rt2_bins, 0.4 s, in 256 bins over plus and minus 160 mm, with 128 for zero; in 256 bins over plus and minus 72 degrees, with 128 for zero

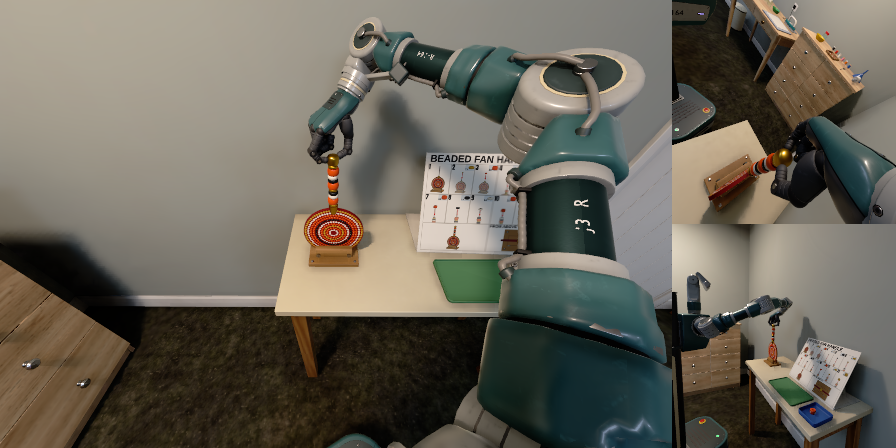R 561 -231 314, -2 -1 -100, -9 100 -1, 11, tips 17 28 106, 17 65 108, 7 44 68, -10 40 60, -21 40 54. Base. Head -25 42. Camera 130 -39 555, 67 -31 -67, -42 -91 0

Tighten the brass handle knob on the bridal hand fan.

0 127 127 127 127 127 53 255 128 128 128 128 128 128 128 128 125 128 129 126 128 128 126 128 128 128 128 128
